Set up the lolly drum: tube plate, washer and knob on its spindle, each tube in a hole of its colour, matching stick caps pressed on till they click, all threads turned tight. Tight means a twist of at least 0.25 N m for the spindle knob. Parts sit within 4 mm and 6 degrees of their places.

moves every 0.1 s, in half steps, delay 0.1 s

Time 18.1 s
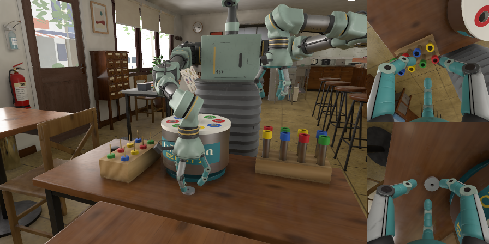C515 R500594417500600500542500591054t500465647i530518647m470518647e479517482 L575531455500600500403500524056t500536646i531482647m469482646e644480457

L497498503
R496496506 L495498502
hold
hold
L497496503
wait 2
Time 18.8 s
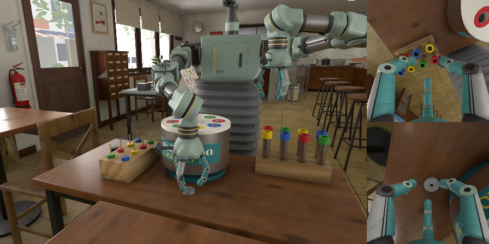C515 R500594417500600500542500591054t500465647i530518647m470518647e479517482 L574531455500600500403500524056t500536646i531482647m469482646e644480457

R500498504
R499502507
R500506509
R498508510
R498508510
R498508510
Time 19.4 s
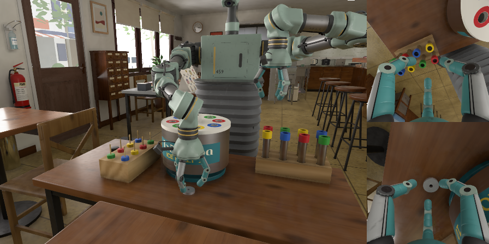C515 R500595417500600500542500591054t500465647i530518647m470518647e478518483 L574531455500600500403500524056t500536646i531482647m469482646e643480457

R500508509
R501508506
R501510506
R500510504
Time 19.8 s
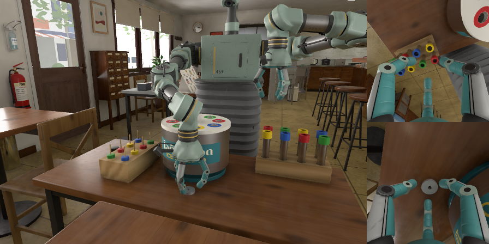C515 R500597418500600500543500591054t500465647i530518647m470518647e478519483 L574531455500600500403500524056t500536646i531482647m469482646e643480457

R500512504
R500512504
R500512504
R498512505
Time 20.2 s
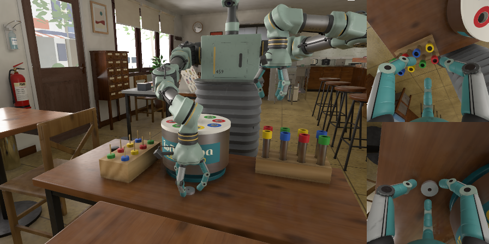C515 R500599418500600500542500591054t500465647i530518647m470518647e479521483 L574531455500600500403500524056t500536646i531482647m469482646e643480457

R497510503
R500496504
hold
Rm499500500
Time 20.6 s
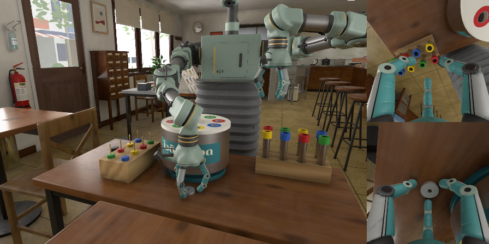C515 R500600418500600500542500591054t500465647i530518646m470518646e480521483 L574531456500600500403500524056t500536646i531482647m469482646e643480457

hold
hold
hold
R497496503t500504500i497498500m503498500
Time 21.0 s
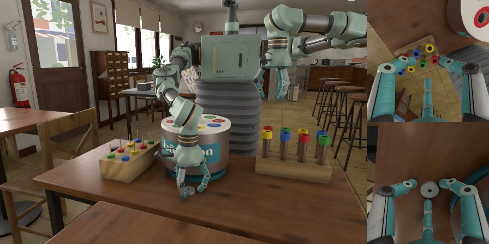C515 R500600418500600500542500591054t500465647i530518647m470518646e479521483 L574531455500600500403500524056t500536646i531482647m469482646e643480457

Rt500512500i490494500m510494500
Rt500512500i490494500
Rt500507500i490494500m510494500
Rt500505500i498499500m501499500
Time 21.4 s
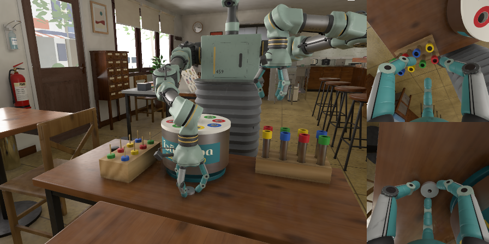C515 R500600418500600500542500591038t500475647i524514647m476514647e479521483 L574531455500600500403500524056t500536646i531482647m469482646e643480457

Rt500505498i493496497m507497497
Rt500511495i486492493m514493493
Rt500515492i480489489m520489489
R500494504t500514494
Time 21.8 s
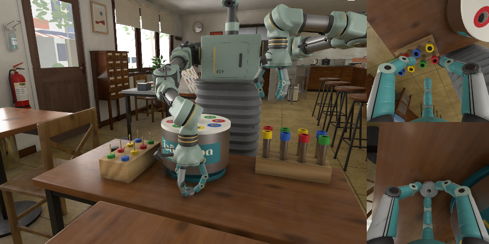C515 R500600418500600500542500591032t500478646i522512647m478512646e479521483 L574531455500600500403500524056t500536646i531482647m469482646e643480457

R500474504m518491491
R498452505t500505498i488494495m511495496
R497410503t500507497i487493494m512495495
R500376504t500507496i486493493m514495494
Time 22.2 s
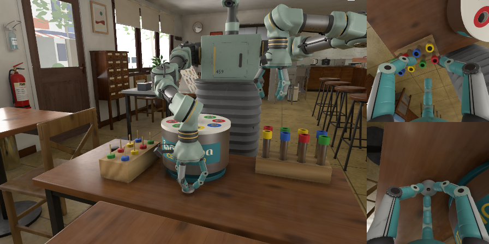C515 R500596418500600500542500591024t500482645i519510645m481509645e478519483 L574531455500600500403500524056t500536646i531482647m469482646e643480457

R501350506t500508496i485492493m515494493
R502338508
R500332509
R500330509
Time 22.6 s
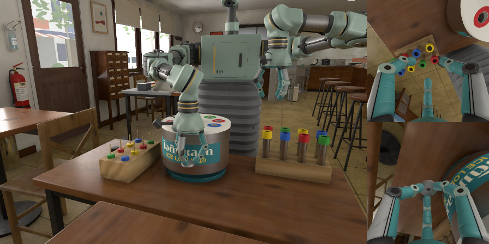C515 R500572419500600500542500591024t500482645i519510645m481509645e471506483 L574531455500600500403500524056t500536646i531482647m469482646e643480457

R499332512
R500336515
R503354521
R505378531
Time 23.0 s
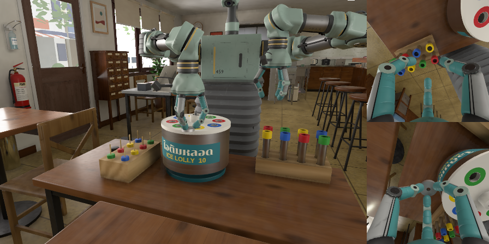C515 R500545420500600500542500591024t500482645i519510646m481509645e468488483 L574531455500600500403500524056t500536646i531482647m469482646e643480457

R509420558
R514458588e444486528
R518484621
R523494646
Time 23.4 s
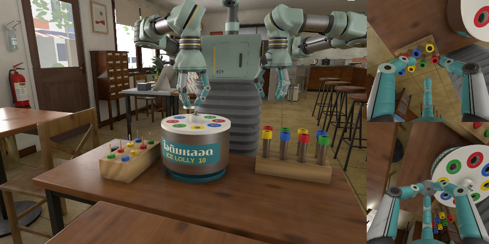C515 R502532429500600500542500591024t500482645i519510646m481508645e463478487 L574531455500600500403500524056t500536646i531482647m469482646e643480457

R525496656
R524498654
R521508627
R515518596
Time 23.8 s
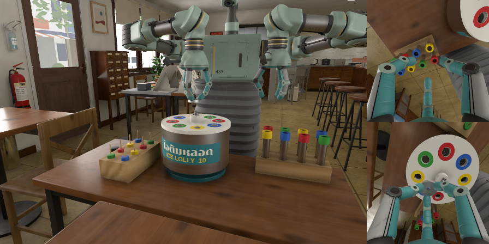C515 R506532453500600499542501591024t500482645i519510646m481508645e450480494 L574531455500600500403500524056t500536646i531482647m469482646e643480457

R511528557
R504530529
R503532512
R501530506
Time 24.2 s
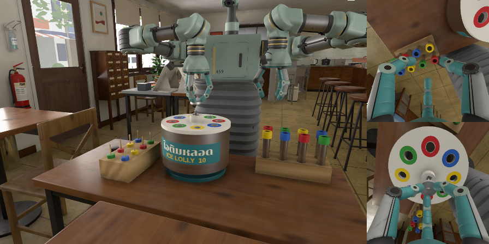C515 R508537463500600500542500591024t500482645i519510646m481508645e446484496 L574531455500600500403500524056t500536646i531482647m469482646e643480457

R500520504
hold
hold
R501498502
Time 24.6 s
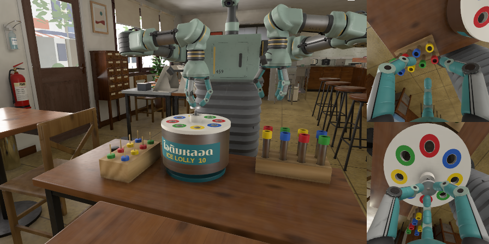C515 R508540463500600500543500591024t500482645i519510646m481508645e446486496 L574531455500600500403500524056t500536646i531482647m469482646e643480457

hold
hold
hold
hold
R500498500
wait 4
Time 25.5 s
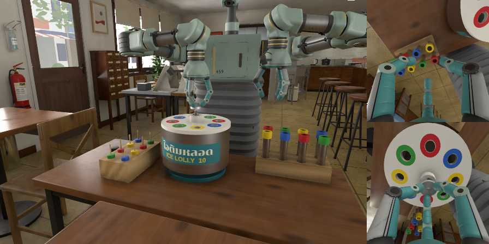C515 R508540463500600500542500591024t500482645i519510646m481508645e446486496 L574531455500600500403500524056t500536646i531482647m469482646e643480457

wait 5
R501500502
R501502502
R501506502
R500506500
R498508501
R498510501
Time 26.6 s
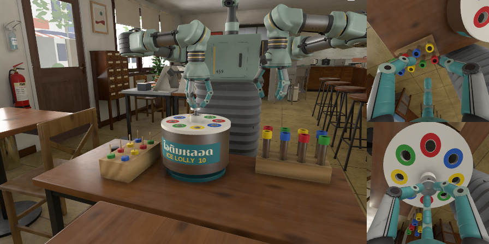C515 R508541463500600500542500591024t500482645i519510646m481508645e446487496 L574531455500600500403500524056t500536646i531482647m469482646e643480457

R499512503
R499512503
R501512502
R501512502
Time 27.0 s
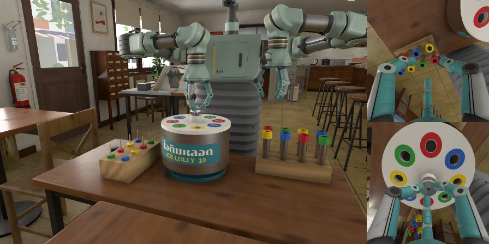C515 R508543462500600500542500591024t500482645i519510646m481508645e446488496 L574531455500600500403500524056t500536646i531482647m469482646e643480457

R501512502
R499512503
R499512503
R499512503
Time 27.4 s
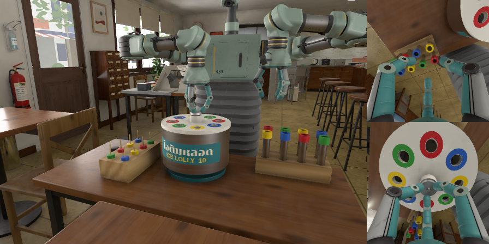C515 R508546462500600500542500591024t500482645i519510646m481508645e446490495 L574531455500600500403500524056t500536646i531482647m469482646e643480457

R499498503
hold
hold
hold
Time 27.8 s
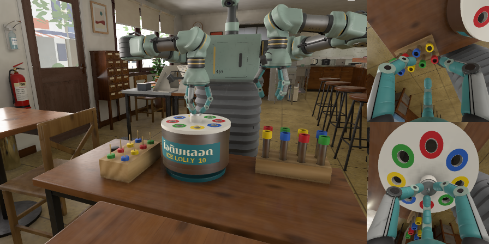C515 R508546462500600500542500591024t500482645i519510645m481508645e446490495 L574531455500600500403500524056t500536646i531482647m469482646e643480457

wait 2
Rt500509496i485492492
R502496504t500506497i488494493m512496494
R502494504t500494500i500501498m500503499
R501492502t500482502i512508501m488510502
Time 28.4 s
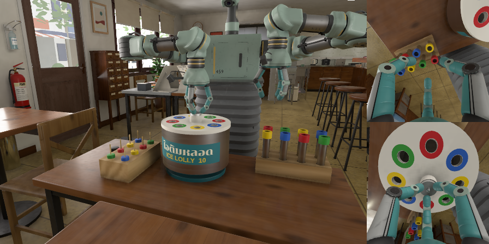C515 R508546462500600500542500591024t500482645i519510645m481508645e446490496 L574531455500600500403500524056t500536646i531482647m469482646e643480457

R501488502t500479502i516510502m485512502
R499470503i515509502m485510502
R494452505500496500500
R469444514497486499500t500497500i503502500m497502500
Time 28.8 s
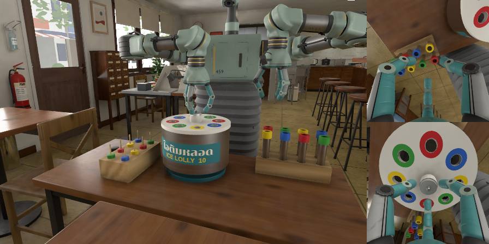C515 R508545462500600500542500591057t500463646i532518647m469518647e446489495 L574531455500600500403500524056t500536646i531482647m469482646e643480457

R438448528500472500500
R400460546500458500500
R372472556500448500500
R355482564500442500500
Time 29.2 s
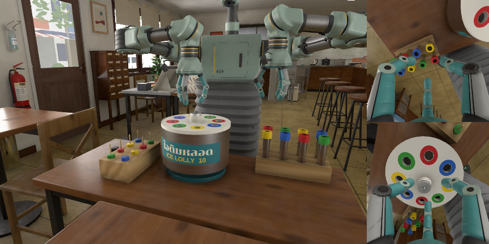C515 R500536466500600500531500595064t500460646i535520647m466520647e439483502 L574531455500600500403500524056t500536646i531482647m469482646e643480457

R348488567500438500500
R348492567500438500500
R348494567500438500500
R350500566500438500500
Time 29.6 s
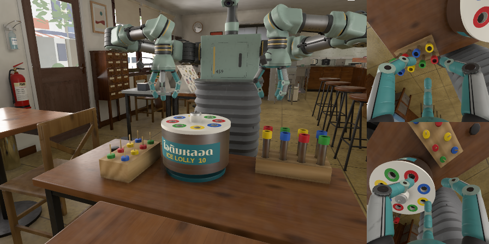C515 R475534476501600499497501600064t500460646i535520647m466520647e423480523 L574531455500600500403500524056t500536646i531482647m469482646e643480457

R350508566501438502500
R352524565501436502500
R356540566501436502500
R365562561501436502500
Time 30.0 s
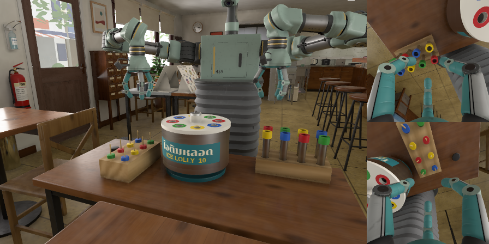C515 R450536486501600499463501593064t500460646i535520647m466520647e414481547 L574531455500600500403500524056t500536646i531482647m469482646e643480457

R378584556501438502500
R394608546501438502500
R413626540501438502500
R435640530498436501500
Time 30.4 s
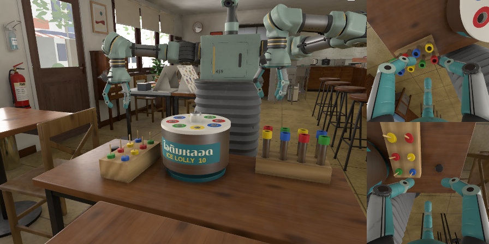C515 R429549495501600500433501574064t500460646i535520647m466520647e410488563 L574531456500600500403500524056t500536646i531482647m469482646e643480457

R454648523498438501500
R472644515498442501500
R485632511499450503500
R494606507498466501500
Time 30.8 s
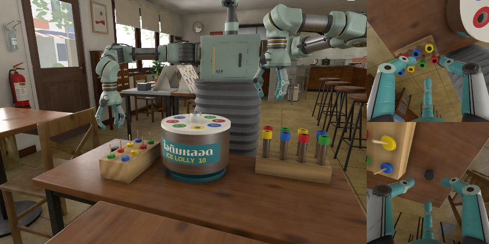C515 R420573499501600501412501547064t500460646i535520647m466520647e410495567 L573531455500600500403500524056t500536646i531482647m469482646e643480457

R500578504e501516473
R501544502e502508479
hold
hold
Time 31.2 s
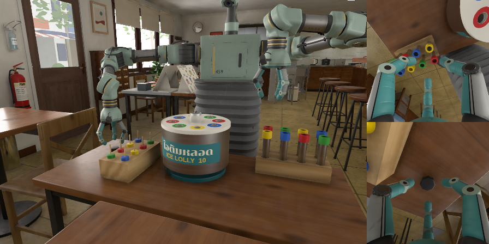C515 R419588500501600500406501533064t500460646i535520647m466520647e410499563 L573531455500600500403500524056t500536646i531482647m469482646e643480457

hold
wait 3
R504496500
hold
hold
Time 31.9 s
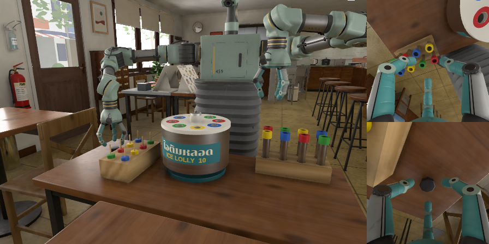C515 R419589500501600500406501533064t500460646i535520647m466520647e410499563 L573531455500600500403500524056t500536646i531482647m469482646e643480457

hold
R502516505t500504500i497498500m503498500
R503534507i496497500m504497500
R503546507501500502500t500505500
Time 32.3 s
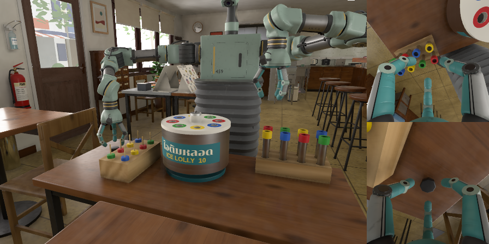C515 R419590500501600500406501533061t500462646i533519647m467520647e410499563 L574531455500600500403500524056t500536646i531482647m469482646e643480457

R502544505t500501500
R503530503t500507499i492495498m508495498
Rt500503499i496498499m504498499
R503502501t500509498i489494497m510494497
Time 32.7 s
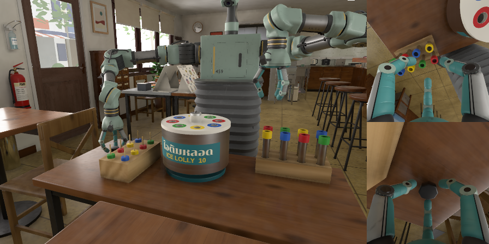C515 R419597501500600501406500533049t500467646i528516646m472516646e411501561 L573531455500600500403500524056t500536646i531482647m469482646e643480457

Rt500498501i503502501m497502501
hold
hold
Rt500508500i493496501m507496501
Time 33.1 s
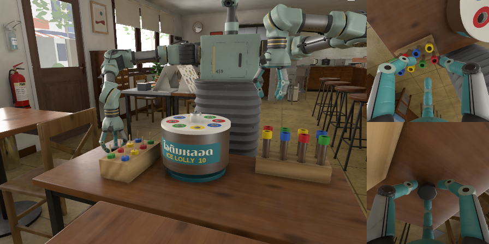C515 R419597501500600500406500533049t500467646i528516646m472516646e411502560 L573531455500600500403500524056t500536646i531482647m469482646e643480457

Rt500512500i490495500m510494500
Rt500512500i490494500m510494500
Rt500503499i495497498m505497498
Rt500510495i486492493m514492493
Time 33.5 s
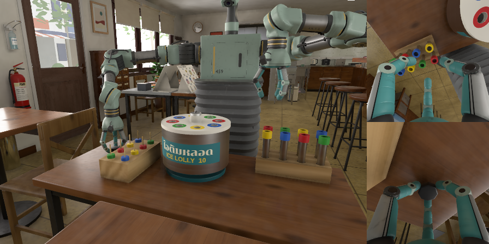C515 R419597501500600500406500533038t500474648i524514648m477514648e411502560 L574531455500600500403500524056t500536646i531482647m469482646e643480457

Rt500517491i477487487m523487487
R503484501500498500500t500519490i476487486m524486486
R503458501500494500500t500518491i477487487
R504422500500482500500t500518492
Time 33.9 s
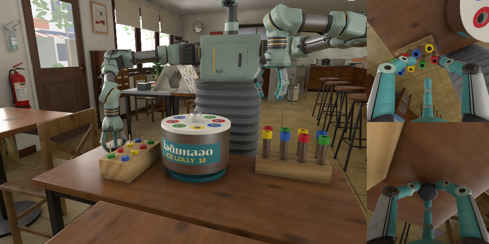C515 R419597501500600501405500533035t500475646i522513646m478513646e411502560 L573531455500600500403500524056t500536646i531482647m469482646e643480457

R506384499500464500500
R512354497500448500500m523487487
R521336493500438500500
R534330487500434500500
